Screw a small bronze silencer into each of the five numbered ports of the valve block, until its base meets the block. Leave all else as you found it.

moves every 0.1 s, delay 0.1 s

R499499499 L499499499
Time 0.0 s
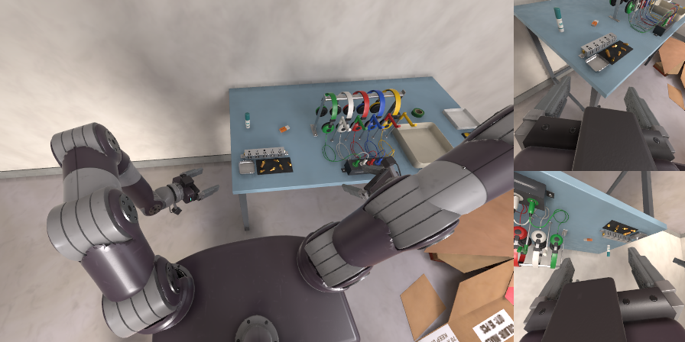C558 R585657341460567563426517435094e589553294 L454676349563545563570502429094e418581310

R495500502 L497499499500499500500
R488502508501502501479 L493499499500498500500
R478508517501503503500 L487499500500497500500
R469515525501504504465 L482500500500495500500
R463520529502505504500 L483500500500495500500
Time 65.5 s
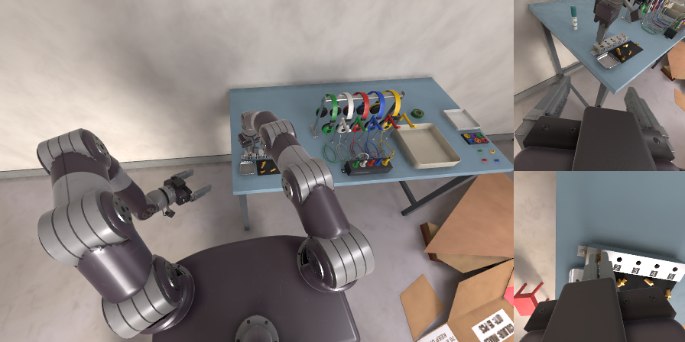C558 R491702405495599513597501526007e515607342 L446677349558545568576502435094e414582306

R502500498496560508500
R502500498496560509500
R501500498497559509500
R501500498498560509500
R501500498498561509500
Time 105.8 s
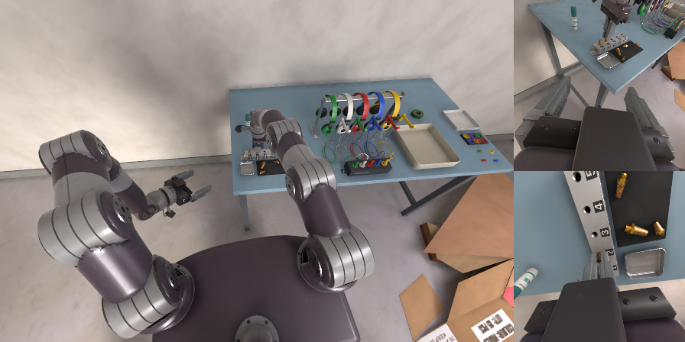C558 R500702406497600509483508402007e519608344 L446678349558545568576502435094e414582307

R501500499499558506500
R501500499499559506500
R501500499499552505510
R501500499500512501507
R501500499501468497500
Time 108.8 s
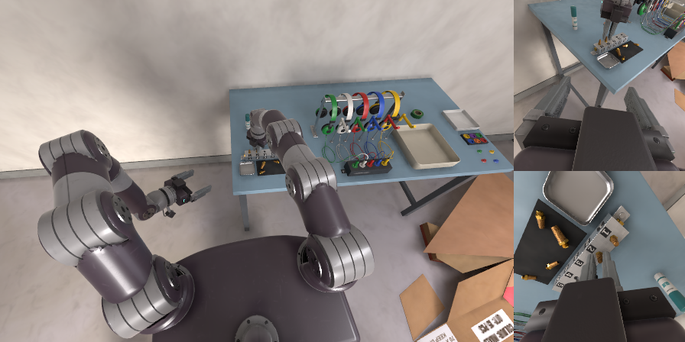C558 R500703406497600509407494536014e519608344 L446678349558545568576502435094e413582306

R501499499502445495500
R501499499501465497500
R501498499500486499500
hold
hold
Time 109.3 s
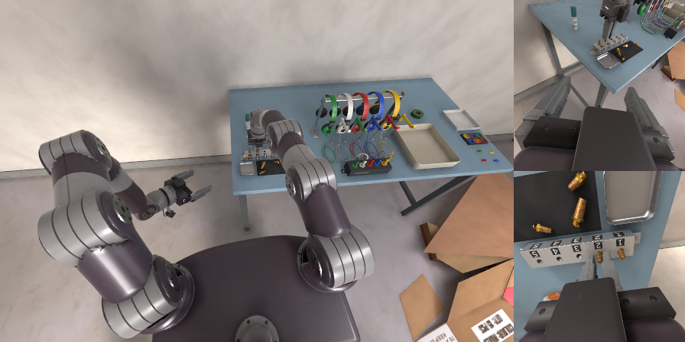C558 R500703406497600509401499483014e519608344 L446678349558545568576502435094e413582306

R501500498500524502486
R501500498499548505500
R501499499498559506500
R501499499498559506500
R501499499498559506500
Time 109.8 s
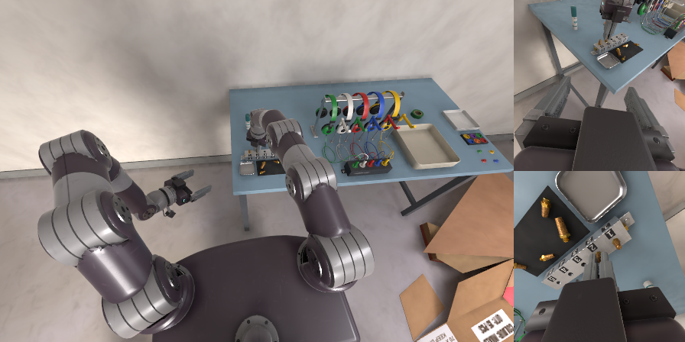C558 R500703406497600509412493546007e520608344 L446678349558545568576502435094e414582306

R501499499499559506500
R501499499499558506500
R501499499499558506500
R501499499498558507500
R501499499499559507500
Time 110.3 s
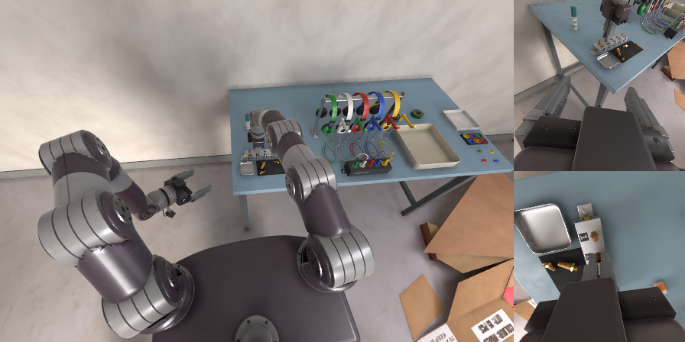C558 R500703406498600509499491600007e519608344 L446678349558545568576502435094e414582306

R501500499499559506500
R501500499498559506500
R501500499498558506500
R501500499498558506500
R501500499498558506500
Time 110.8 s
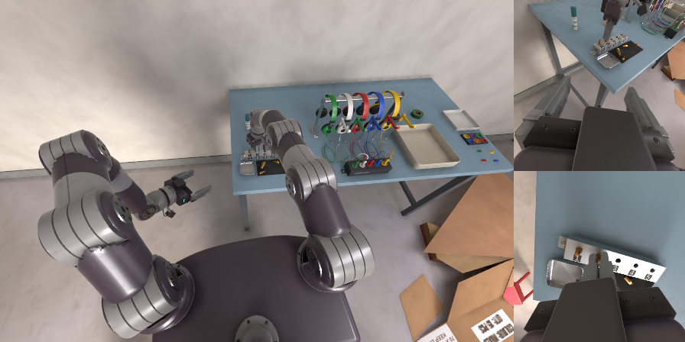C558 R500703406497600509592499539007e519608344 L446678349558545568576502435094e414582307

R501500499498559506500
R501500499499559506500
R501500499499558506500
R501500499499558507500
R501500499498559507500
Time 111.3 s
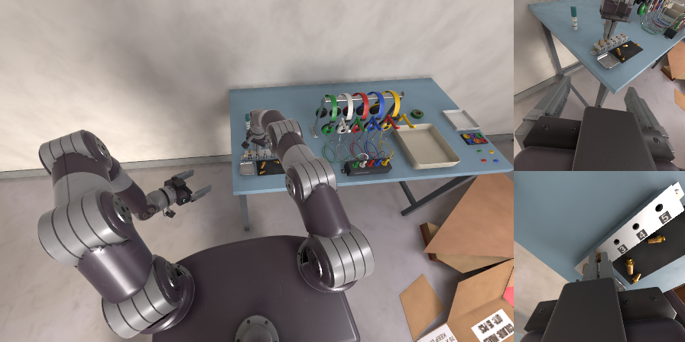C558 R500703406498600509578508438007e519608344 L446678349558545568576502435094e414582307

R501500499498559507500
R501500499499559506500
R501500499499558506500
R501500499499558506500
R501500499499559506500
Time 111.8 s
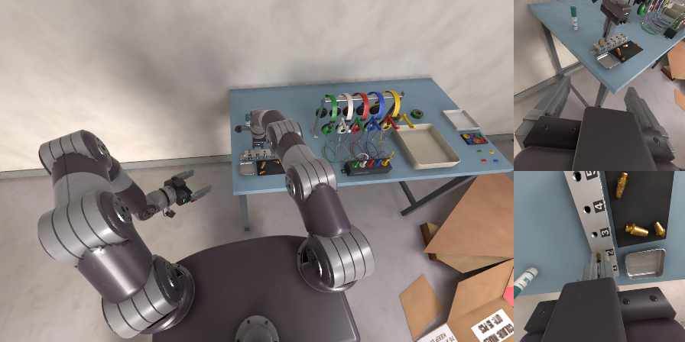C558 R500703406497600509494509401007e519608344 L446678349558545568576502435094e414582307

R501500499499559506500
R501500499498559506500
R501500499498550505510
R501500499500511501507
R501500499502468497500
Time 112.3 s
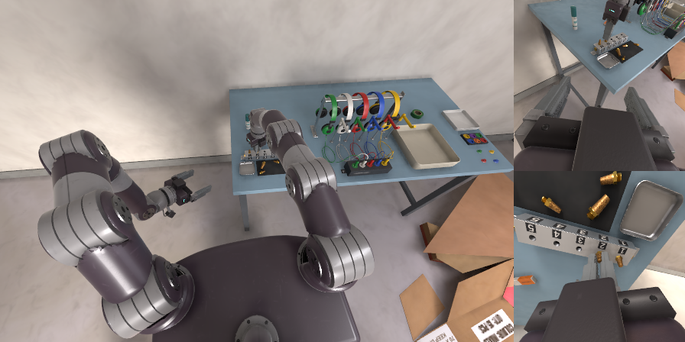C558 R500703406497600509415502448017e519608344 L446678349558545568576502435094e414582307

R501498499502445495500
R501498499502441494500
R501499499502442494500
R500499499502442494500
R500499499502441494500
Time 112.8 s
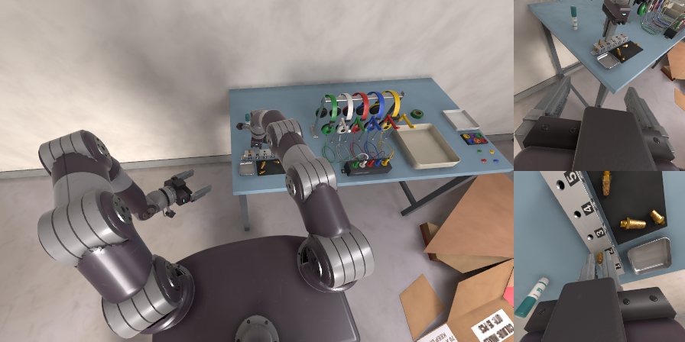C558 R500703406497600509495509401014e519608344 L446678349558545568576502435094e413582306

R501499499502441494500
R501499499501442494500
R501499499501441494500
R501499499501442495500
R501499498502442495500
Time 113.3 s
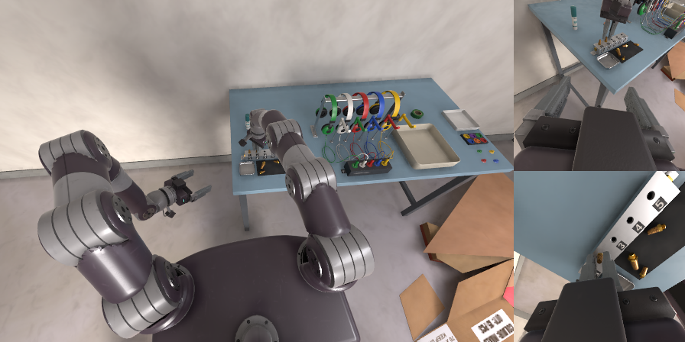C558 R500703406497600509590506458014e520608344 L446678349558545568576502435094e413582306

R500499498502441494500
R500499499502441494500
R501499499502442494500
R501499499502441494500
R501499499502441494500
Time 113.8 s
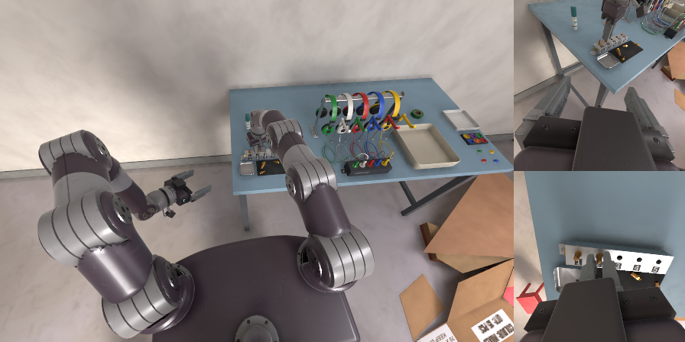C558 R500703406497600509587498550014e520608344 L446678349558545568576502435094e413582306

R501499499502441494500
R501499499502442494500
R500498499502442494500
R500498499502442494500
R501499499502441494500
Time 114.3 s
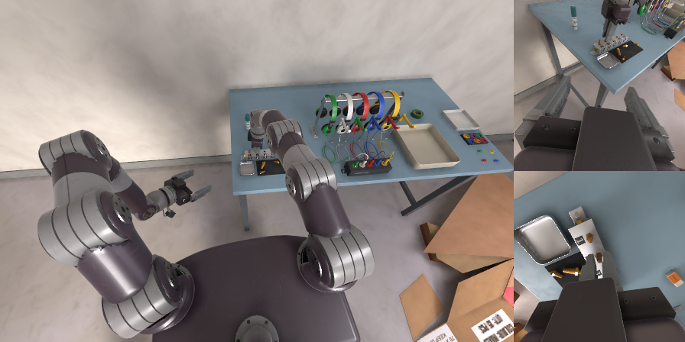C558 R500703406497600509487490599014e519608344 L446678349558545568576502435094e413582306

R501499499502441494500
R501499499502441494500
R500499499502441494500
R501499498502441494500
R501499498502442494500
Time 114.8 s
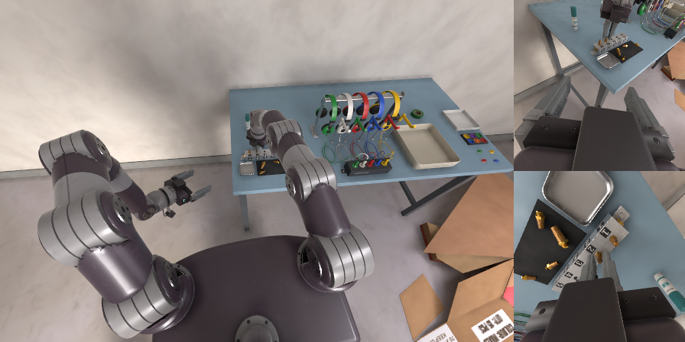C558 R500703406497600509411494545014e519608344 L446678349558545568576502435094e413582306

R501499499502446495500
R500499499501465497500
hold
hold
R501499499
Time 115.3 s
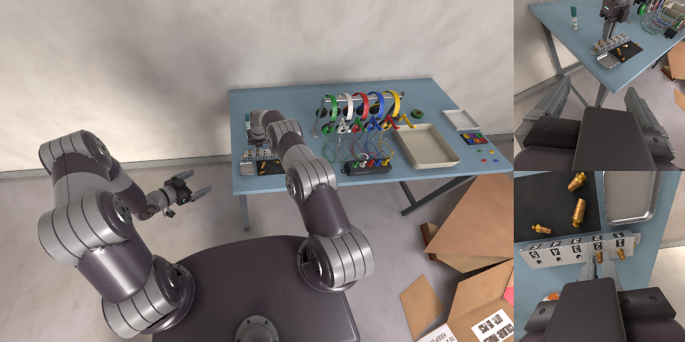C558 R500703406497600509401499484014e519608344 L446678349558545568576502435094e413582306

R501499499500504501486
R501499499499524502500
R501499499499545504500
R501499499499556506500
R501499499498559506500
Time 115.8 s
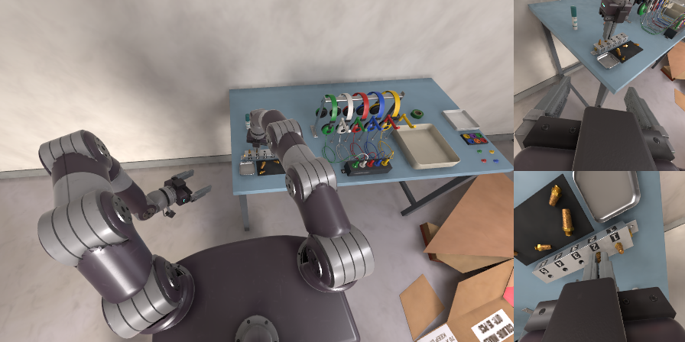C558 R500703406497600510407494537007e519608344 L446678349558545568576502435094e414582307

R501499499498559506500
R501499499498559506500
R501499499499559506500
R501499499499558506500
R501499499499558506500
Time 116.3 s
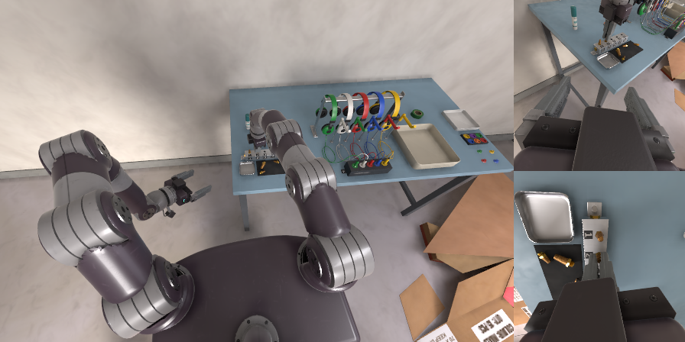C558 R500703406498600509478491597007e519608344 L446678349558545568576502435094e414582306

R501499499499559507500
R501499499499559506500
R501499499498558506500
R501499499498558506500
R501500499499558506500
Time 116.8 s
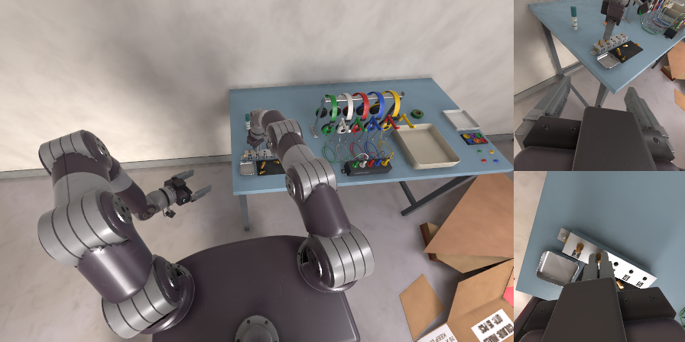C558 R500703406497600509575496566007e519608344 L446678349558545568576502435094e414582306

R501500499499558506500
R501500499498559506500
R501500499498559507500
R501500498498558507500
R501500498499558507500
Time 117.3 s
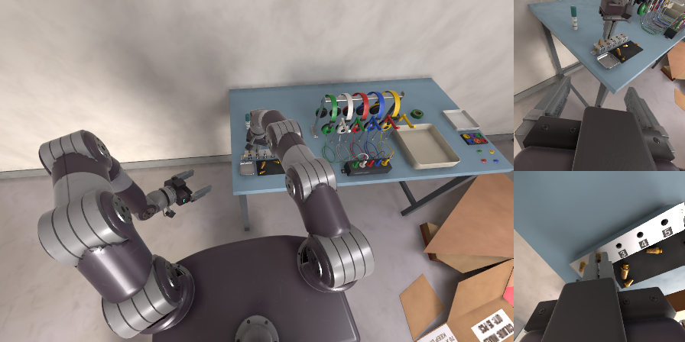C558 R500703406497600509594506466007e519608344 L446678349558545568576502435094e414582307

R501500499498559506500e500499502 Le500500499
R501500499498559506500
R501500499499559506500
R501500499499559506500
R501500499499558507500
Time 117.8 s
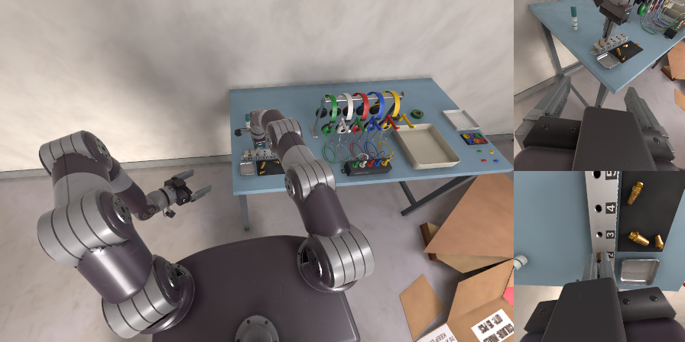C558 R500703406498600509515509402007e519608345 L446678349558545568576502435094e414583306

R501500499499558507500
R501500499499558506500
R501500499498559505500
R501500499498551505510
R501500499500511501507
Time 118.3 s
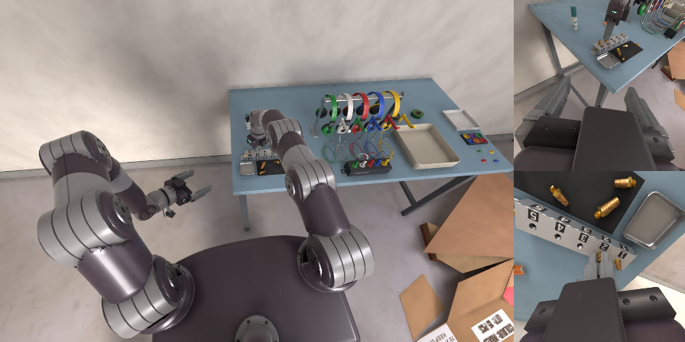C558 R500703406497600509417502445016e520608345 L446678349558545568576502435094e414583306

R501500499502468497500
R500498499502444494500
R500498499502440494500
R500499499502440494500
R501499499502440494500
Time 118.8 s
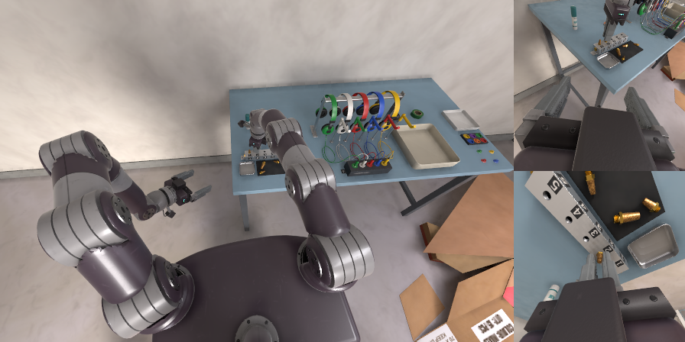C558 R500703406497600509476508403014e519608345 L446678349558545568576502435094e414582306

R501499499502440494500
R501499499502440494500
R501499499501440494500
R501498499501440494500
R501499499502441494500
